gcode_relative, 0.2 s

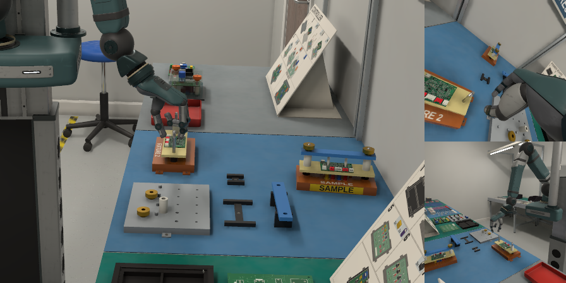R 211 420 109, 2 6 -100, 38 92 6, 14, tips 15 26 124, 15 68 126, 6 43 74. Base. Camera 1730 308 679, -92 13 -36, 12 99 4

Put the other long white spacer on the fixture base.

G91 G1 X44.7 Y-6.2 Z-5.9 A-0.4 B-0.2 C-5.1 S14.0
